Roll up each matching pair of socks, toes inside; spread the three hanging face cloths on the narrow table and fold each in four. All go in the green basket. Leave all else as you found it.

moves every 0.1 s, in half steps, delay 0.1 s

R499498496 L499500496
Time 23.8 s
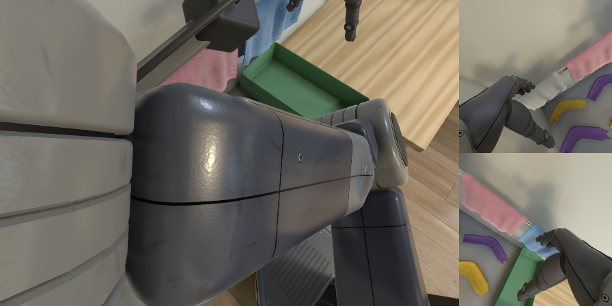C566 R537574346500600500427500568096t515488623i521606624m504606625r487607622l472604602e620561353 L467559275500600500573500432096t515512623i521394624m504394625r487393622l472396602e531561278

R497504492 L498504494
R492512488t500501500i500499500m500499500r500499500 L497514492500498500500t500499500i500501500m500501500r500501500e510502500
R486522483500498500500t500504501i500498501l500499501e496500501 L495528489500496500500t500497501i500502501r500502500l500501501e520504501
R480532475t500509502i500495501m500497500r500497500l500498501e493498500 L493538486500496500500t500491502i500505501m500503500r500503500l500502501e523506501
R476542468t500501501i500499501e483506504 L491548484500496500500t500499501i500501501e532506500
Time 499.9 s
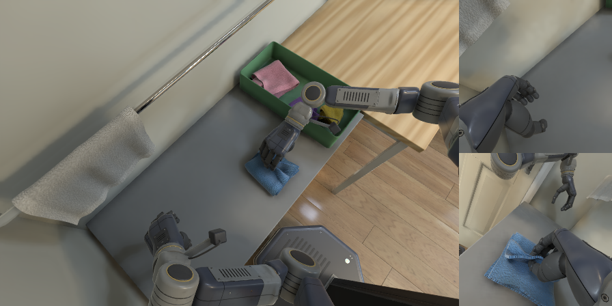C566 R530683320480593468435463433003t517542622i521561626m504559625r487554622l472555610e628631340 L464659268508599506560500420045t515483624i521423625m504423625r488423622l472420609e532655242

R504498502i500490497m500496499
R504498502502500499500t499504498i500493497m500498499r500502500l500502500
R504498502503500498500t498496501i500498499m500502500r500506500l500506500
Rt498489502i500503499m500505500r500508499l500508500
R504500499503500498500t498490502r500508500
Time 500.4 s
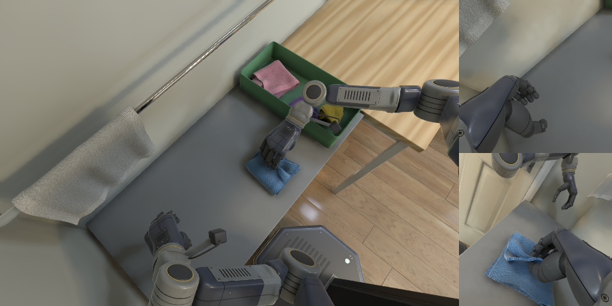C566 R531683322482594470435466433012t516534624i521561625m504562625r487560621l473562610e628630340 L464659268508599506560500420045t515483624i521423625m504423625r488423622l472420609e532655242

R506498501502500496500t498487501i500508500m500507500r500509500l500507500
R504496502502500496500t499494500i500504500m500503500r500505500l500506500
R503496501505500497500t500494500i500507500m500506500r500507500l500508500
R503496501505500497500t500498500i500503500r500504500
R503496501503500498500t500494500i500507500m500507500r500507500l500507500
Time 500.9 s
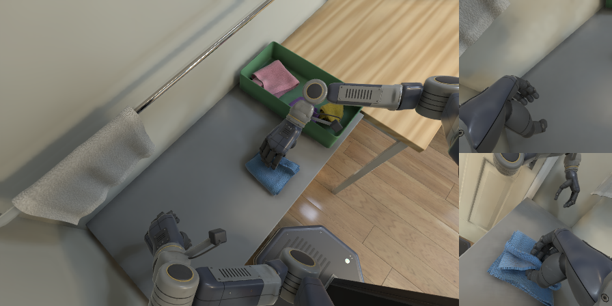C566 R532683323485595473433470432029t515525624i521569625m504569625r487569622l473571610e628628342 L464659268508599506560500420045t515483624i521423625m504423625r488423622l472420609e532655242

R503494501503500498500t500497500i500503500m500504500r500504500l500504500
R503494501504500495500t500493500i500506500m500506500r500507500l500507500
R502492499504500495500t500497500i500503500m500503500r500503500l500503500
R499486496507500493500t500493500i500507500m500507500r500506500l500507500
R497478495512500489500t501497500i500503500m500503500r500503500l500503499
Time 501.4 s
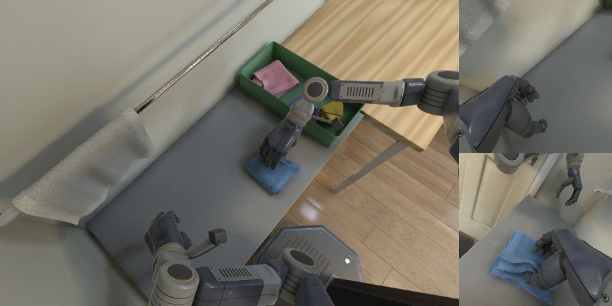C566 R533681323490597477432476430043t514518624i521576625m504576625r487577622l473579610e628625344 L464659268508599506560500420045t515483624i521423625m504423625r488423622l472420609e532655242

R497470495515500487500t501493500i500507500m500507500r500507500l500507499e484448530
R498462494514500485500t500497500i500503500m500503500r500503500l500503500
R493462490516500484500t500495500i500504500m500504500r500504500l500503500
R488466486518500483500l500501500
R484472480516500484500t500498500
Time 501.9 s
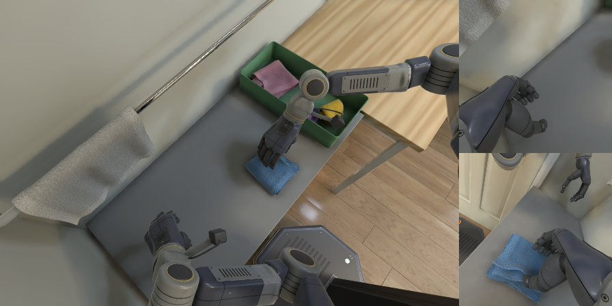C566 R532672322504600492430497428057t515511624i521582625m504583625r487583622l473585609e621610351 L464659268508600506560500420045t515483624i521423625m504423625r488423622l472420609e532656243

R480476477513500487500l500501500
R482482481510500490500
R487486485507500493500
R495492489
hold
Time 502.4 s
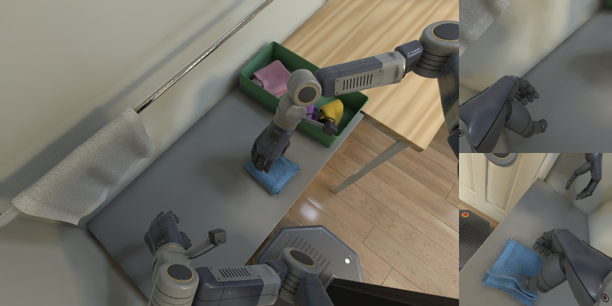C566 R528668318513599501431509429058t515510624i521583625m504583625r487584622l473586609e612602354 L464659268508599506560500420045t515483624i521423625m504423625r488423622l472420609e532656243

hold
hold
R494506495e491498501
R488512489502500499500
R483518482503502498500
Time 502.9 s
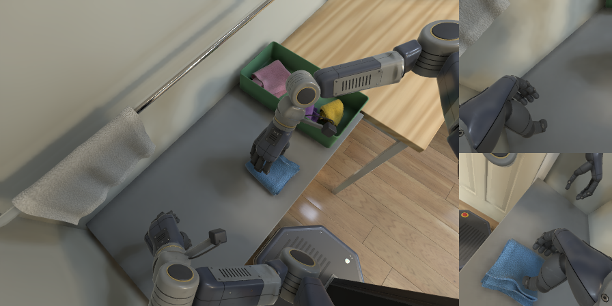C566 R527669317513599501431510429058t515510624i521583625m504583625r487584622l473586609e610602354 L464659268508600506560500420045t515483624i521423625m504423625r488423622l472420609e532655242

R479524480505502497500t500501500m500499500r500499500l500499500
R475528478506502498500
R475530478506502498500i500499500l500499500
R480530482507502495500t500501500
R485528486507502495500r500499500l500499500e464500498
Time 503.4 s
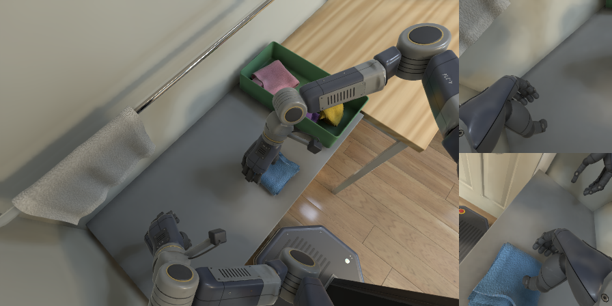C566 R521677312516598506430516431056t515511624i521582625m504582625r487583622l473585609e599604354 L464659268508599506560500420045t515483624i521423625m504423625r488423622l472420609e532656242

R493526490503502498500t500506500i500497500m500498500e479504497
R499526496502502499500t500503500r500498500l500498500e488510496
R501526497502500499500t500505500i500497500
R502522499503500501500t500501500m500497500r500497500l500497500
R502516499503500501500t500504500i500498500m500499500
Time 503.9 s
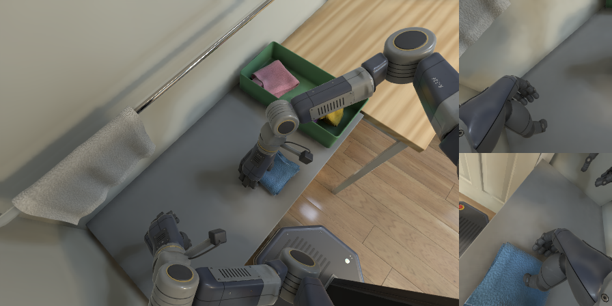C566 R520684311518598508429519432048t515516624i521579625m504580625r487581622l473582609e596606353 L464659268508599506560500420045t515483624i521423625m504423625r488423622l472420609e532655242

R501510497502500499500t500502500i500497500m500497500r500497500l500497500
R502504499t500503500i500498500m500499500r500494500l500494500
R503500501503500498500t500508499i500496500m500497500r500494500
R504500502t500501500i500500501m500499500
R504500502501500497500t500505499i500497500m500498500r500496500l500497500
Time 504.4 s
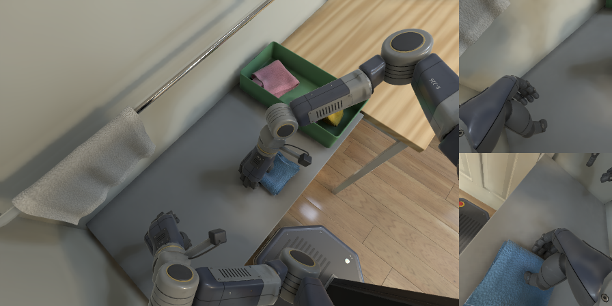C566 R520686311520598510429521432040t515521624i521575625m504577625r487573622l473575609e595606353 L464659268508599506560500420045t515483624i521423625m504423625r488423622l472420609e532655242

R504500502502500496500t500501500i500497500m500497500r500499500l499499500
R504500502503500498500t500503500m500499500r500497500l499497500
R506500501505500497500t500509499i500495499m500497499
R506498501505500494500t501515497i500491498m500496499r500497500l500497500
R503498501505500494500t501515496i500491498m500495499r500497500l500497500
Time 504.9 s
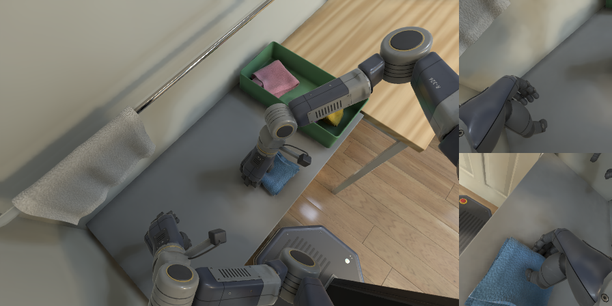C566 R521686312524596513430526433028t515528623i521569625m504573625r487570622l472572609e593604353 L464659268508599506560500420045t515483624i521423625m504423625r488423622l472420609e532655242

R503500501505500494500t501512497i500493499m500495500r500497500l500497500
R506502501505500494500t501508498i500495500m500496500r500496500l500496500
R506500501507500495500t500506499i500495500m500496500
R504500502507500493500t500506498i499495499m500496499r500497500l500497500e479486497
R504500502508500490500t500507499i499495499r500497500l500497500
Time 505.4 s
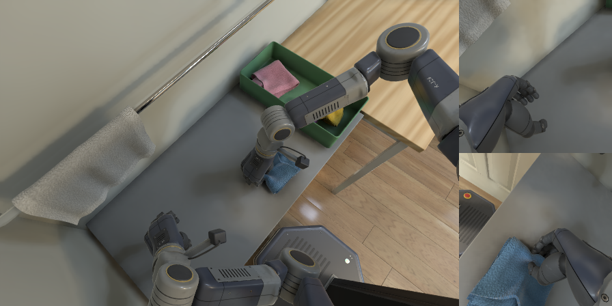C566 R522686313529594519432534435012t516538621i521563624m504566624r487565622l472567609e589601352 L464659268508599506560500420045t515483624i521423625m504423625r488423622l472420609e532656242

R503500501510500490500i500494499m500497500r500497500l500497500
R503500501510500490500t501507498r500497500l500497500
R503500501509500492500t501508498i500493499m500497500r500497500l500497500
R504500499505500494500t501509497m500497499r500497500l500497500
R504498499504500495500i499493498m500497499r500497500
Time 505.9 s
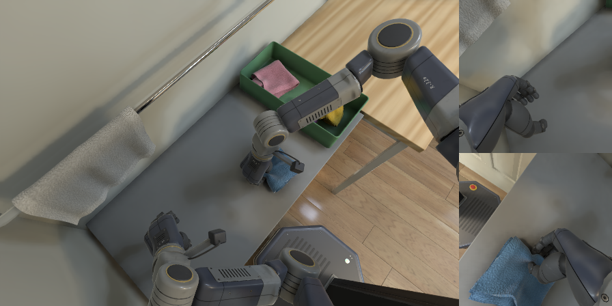C566 R523686314537589526435545438009t516539622i521561625m504563624r487561622l472562609e583598351 L464659268508599506560500420045t515483624i521423625m504423625r488423622l472420609e532656242

R503500501504500495500t501510497i500492498m500497500l500498500
R502500499503500498500
R502498499503500498500r500498500
Rt500511496i499492498m501497499l500498500
R502500499502500499500t500512496i499491498m501496499r500498500
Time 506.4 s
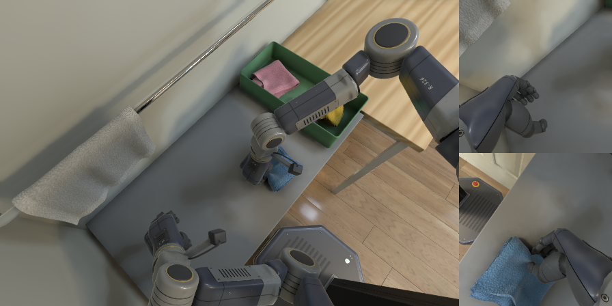C566 R523685314539587529437548440007t516538623i521561625m504561625r487558622l472560609e581597350 L464659268508599506560500420045t515483624i521423625m504423625r488423622l472420609e532656242

hold
Ri500491497m500497499r500498500l500499500
Rt501513495i500491497m500497499l500498500
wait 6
R502498499
R503496501
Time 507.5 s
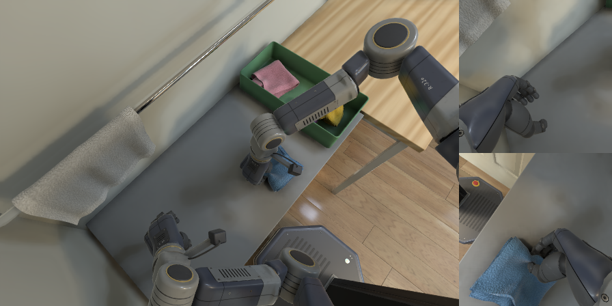C566 R523685314540587529437549440007t516538623i521560625m504560625r487556622l472557609e580597350 L464659268508599506560500420045t515483624i521423625m504423625r488423622l472420609e532656242

R503490501498500501500
R503486501497500502500m500497499
R506482501498500504500e513488505
R507478503498500504500r500499499e513482505
R506474505496502505500i499491497
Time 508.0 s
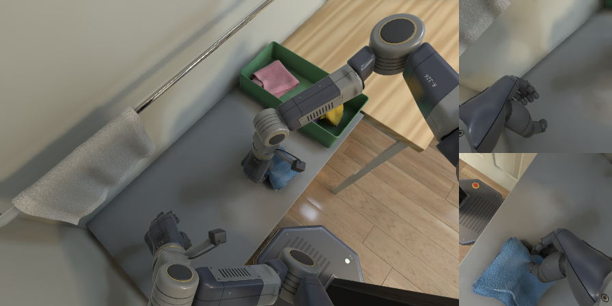C566 R524681315538589527436546439006t516538623i521560625m504560625r487556622l472557609e584595352 L464659268508599506560500420045t515483624i521423625m504423625r488423622l472420609e532655242

R506470505495506506500
R511466509495506506500
R512462514495506506500
R513460515495506506500
R513458515495508506500
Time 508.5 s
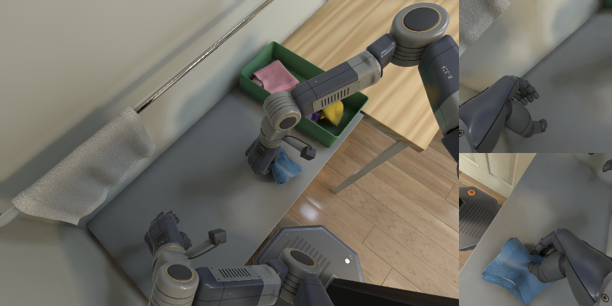C566 R526672318533592520430539440006t516539623i521560625m504560625r487555621l472557609e594592354 L464659268508599506560500420045t515483624i521423625m504423625r488423622l472420609e532655242

R511458517495510506500e542484505
R512458518496512508500e544482504
R511458519496516508500e544484501 Le501500504
R507458522494518509500e543484499
R507458524497518509500
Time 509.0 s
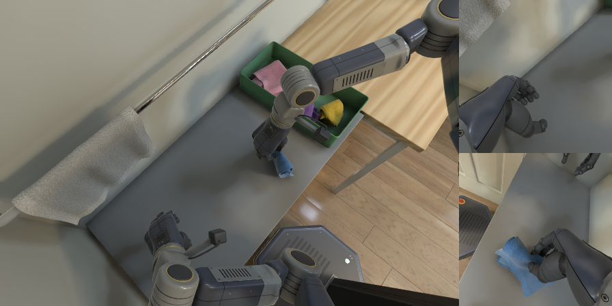C566 R529661324528595511420530448006t516539623i521560625m504560625r487556621l472557609e606587355 L464659268508599506560500420045t515483624i521423625m504423625r488423622l472420609e532656243

R505456528497520509500
R505458525496518508500
R503464522497516507500
R501474516499512506500
R501482509499508503500
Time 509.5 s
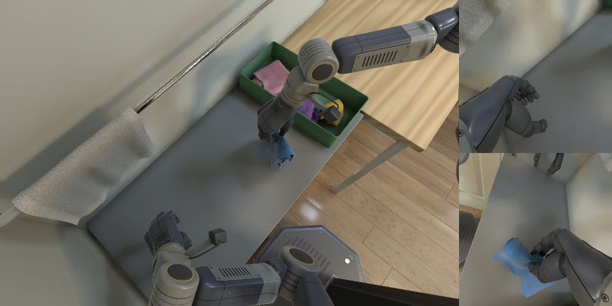C566 R529651331522597505411522461006t515539623i521560625m504560625r487556621l472557609e616584354 L464659268508599506560500420045t515483624i521423625m504423625r488423622l472420609e531656243

R501490504
hold
hold
R501498497
hold
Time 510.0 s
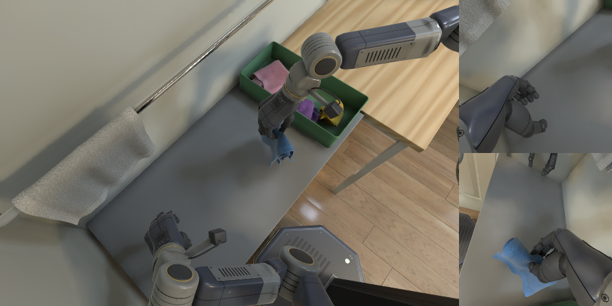C566 R529649331522598504410522462006t515539623i521560625m504560625r487556621l472557609e617584354 L464659268508599506560500420045t515483624i521423625m504423625r488423622l472420609e531656243

hold
hold
R499498496
hold
hold
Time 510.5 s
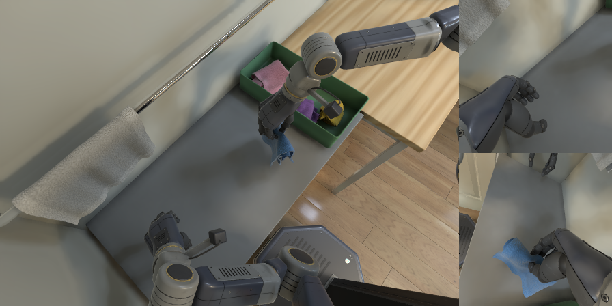C566 R529649331522598504410522462006t515539623i521560625m504560625r487556621l472557609e616584354 L464659268508599506560500420045t515483624i521423625m504423625r488423622l472420609e531656243

hold
hold
hold
hold
hold
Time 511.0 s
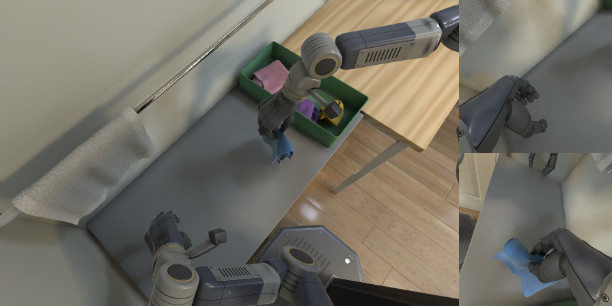C566 R529649331522598504410522462006t515539623i521560625m504560625r487556621l472557609e616584354 L464659268508599506560500420045t515483624i521423625m504423625r488423622l472420609e531656243

hold
hold
hold
hold
hold
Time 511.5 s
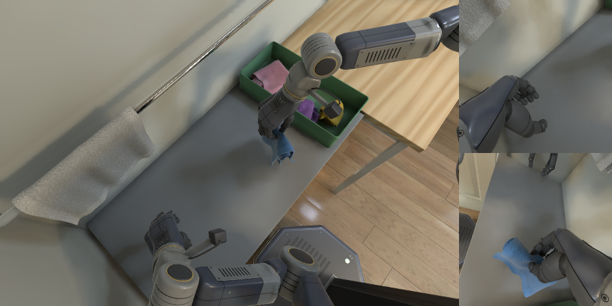C566 R529649331522598504410522462006t515539623i521560625m504560625r487556621l472557609e616584354 L464659268508599506560500420045t515483624i521423625m504423625r488423622l472420609e531656243

hold
hold
hold
hold
hold
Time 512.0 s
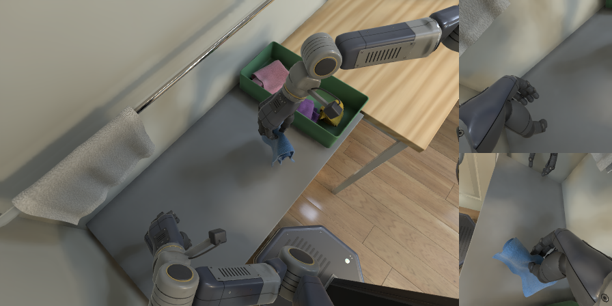C566 R529649331522598504410522462006t515539623i521560625m504560625r487556621l472557609e616584354 L464659268508599506560500420045t515483624i521423625m504423625r488423622l472420609e531656243

hold
hold
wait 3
R503492505499504503500
R507486510499510503500
R511480519498514501500e517484496
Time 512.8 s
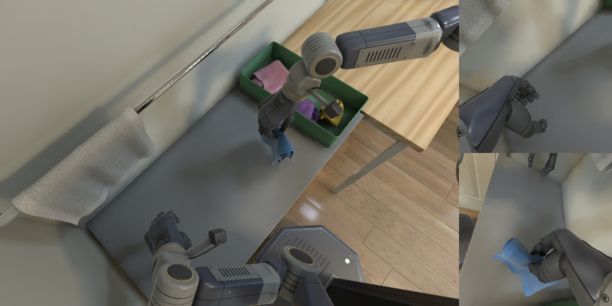C566 R530648332521598503408520465006t515539623i521560625m504560625r487556621l472557609e618584354 L464659268508599506560500420045t515483624i521423625m504423625r488423622l472420609e531656243

R514474527501518502500
R517470532501524502500
R519470535499526503500
R523472540499526503500
R523474540499528503500e534498489
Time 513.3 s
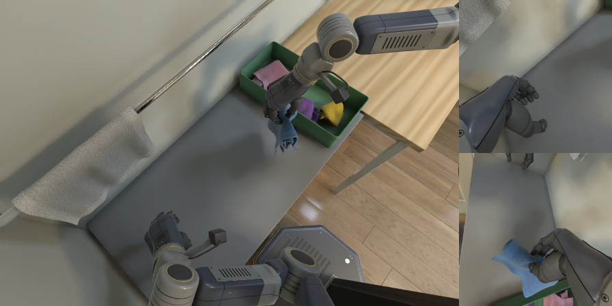C566 R534641341519598499403519484006t514539623i521560625m504561625r487556621l472557609e627579351 L464659268508599506560500420045t515483624i521423625m504423625r488423622l472420609e532655243

R523480540499528503500e530512491
R523484540499526503500
R524488542501526502500
R525488544502528503500
R525490544502528503500
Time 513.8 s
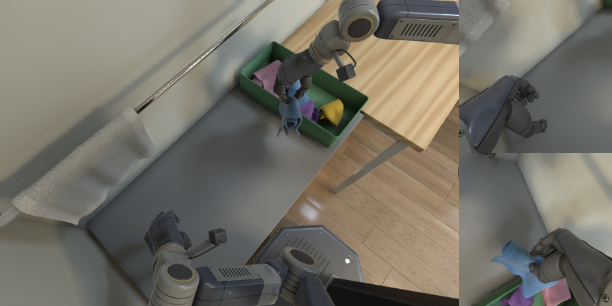C566 R540637353515599494402516510006t514539623i521560625m504561625r487556621l472557609e636580348 L464659268508599506560500420045t515483624i521423625m504423625r488423622l472420609e532655243

R527490542502526503500
R528492544501526504500e524492486
R526492545501528504500
R526494545502528503500
R526494545502526503500
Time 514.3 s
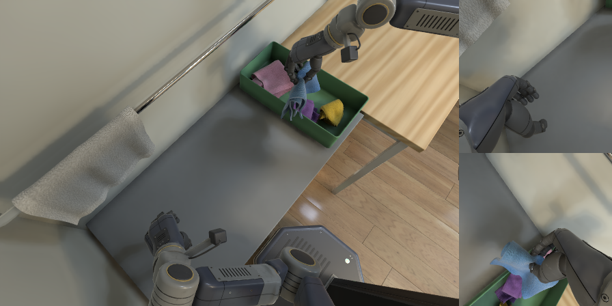C566 R547635366510599491407512535006t513539623i521560625m504561625r487556621l472557609e643578344 L464659268508600506560500420045t515483624i521423625m504423625r488423622l472420609e532655243

R526498545502524503500
R527500547502524503500e512496492
R527502550501524502500e504490495
R527502550503524501500t504512496
R519504542503524501500
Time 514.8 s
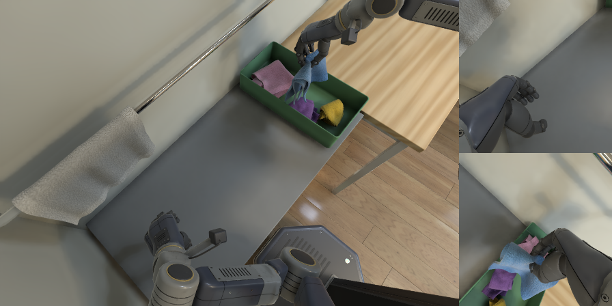C566 R555635382505599491419509558006t513539622i521560625m504561625r487556621l472557609e646578342 L464659268508599506560500420045t515483624i521423625m504423625r488423622l472420609e532655243

R512508535501522502500
R499514527500514500500
R490520521499508498500m500495498
R485530517
R485538517502502499500
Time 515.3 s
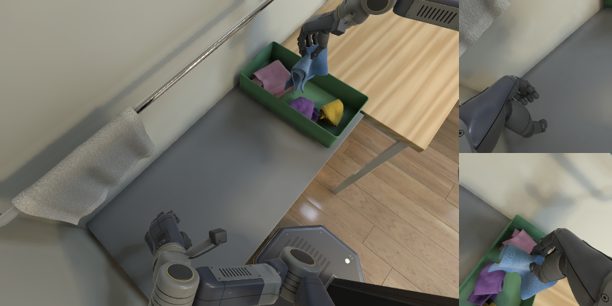C566 R554641390504599490427510568006t512539623i521559625m504561625r487556621l472557609e643580345 L464659268508600506560500420045t515483624i521423625m504423625r488423622l472420609e532655243

R486538515499502498500e477518516
R488536511e474512515
R487534509499500498500
R488534508498500497500
R488532508498500497500
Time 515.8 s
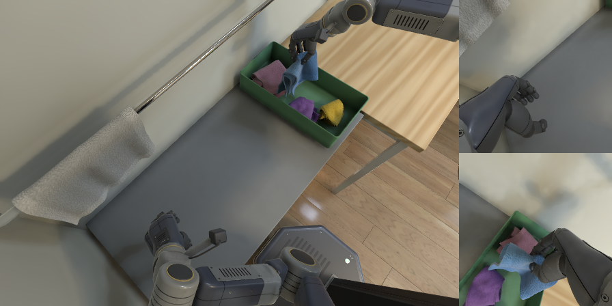C566 R550652394506599488428513568006t512539623i521559625m504561625r487556621l472557609e636585349 L464659268508600506560500420045t515483624i521423625m504423625r488423622l472420609e532655243

R488528508498500497500
R487524509497500495500
R486520512497500495500t504513496
R485520513497502495500
R485518513497502495500r500499500
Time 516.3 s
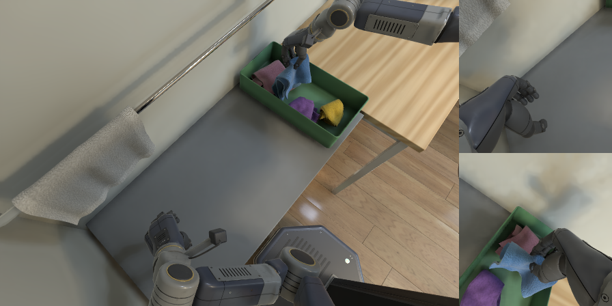C566 R547658398509598484428518567006t512539623i521559625m504561625r487556621l472557609e629590352 L464659268508600506560500420045t515483624i521423625m504423625r488423622l472420609e532655243

R483518511498500497500i500490497l500499500
R482518512499500498500
R483516514498500497500e461508510
R483516514498500497500t504514495r500499500
R483516514499500498500
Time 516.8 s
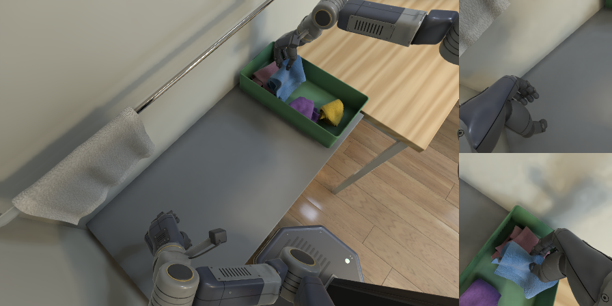C566 R542664402513597481429522567006t513539623i522559625m504561625r487555622l472556609e619593354 L464659268508600506560500420045t515483624i521423625m504423625r488423622l472420609e532655243

R485516513499500498500
R485516513499500498500r500499500
R486516512499500498500
R486514512499500498500
R486514512499500498500
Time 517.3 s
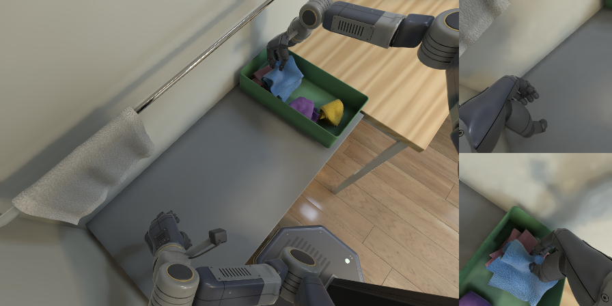C566 R538669407515597479429525566006t513539623i522559625m504561625r487555622l472556609e611598355 L464659268508600506560500420045t515483624i521423625m504423625r488423622l472420609e532655243

R485514510499500498500
R487514509499500498500
R488514508
R490514507
R492512506503500501500
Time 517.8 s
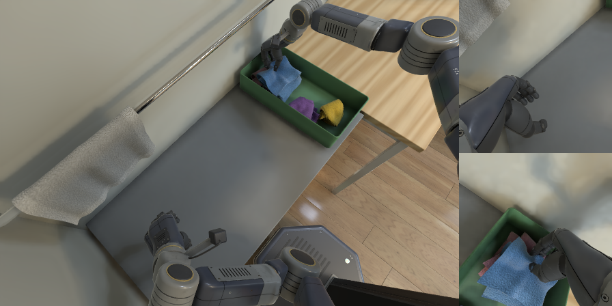C566 R534674409516596478430527566006t513539623i522559625m504561625r487555622l472556609e603601354 L464659268508600506560500420045t515483624i521423625m504423625r488423622l472420609e532655243

R493510505m500495499
R494506502
R496504501501500502500
Rm500495498r500499500l500499500
hold
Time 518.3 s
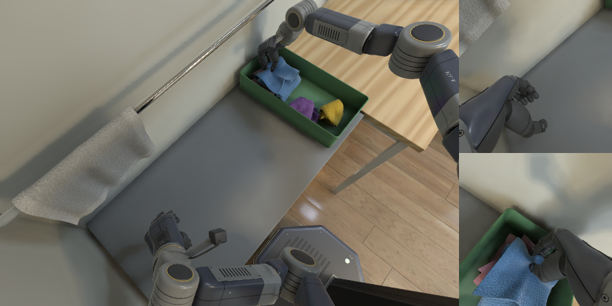C566 R533676411515597479429526566006t513539623i522559626m504560625r487554622l472556609e600603354 L464659268508600506560500420045t515483624i521423625m504423625r488423622l472420609e532655243

hold
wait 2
R501498497501500502500
R501498497502500503500t504513495
R501498497506500505500t503511496i499492497
R500496500507500507500t503511497m501496499
